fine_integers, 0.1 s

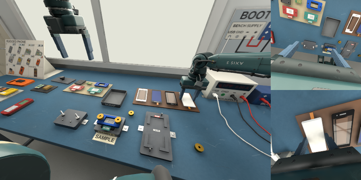R 560 -170 24, 0 -1 -100, -6 100 -1, 57. L 419 327 258, 0 0 -100, 0 -100 0, 110. Base. Head 13 35. Camera 115 21 348, 80 19 -57, 23 -97 0
56019,-16961,2444,-919,31372,-110,5735,41880,32739,25791,-31411,-19,-6,11000,0,0,0,2355,6062

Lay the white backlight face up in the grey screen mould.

55473,-16575,3981,-916,31364,-106,5400,41876,32740,25794,-31412,-18,-7,11000,-1,-3,0,2355,6057
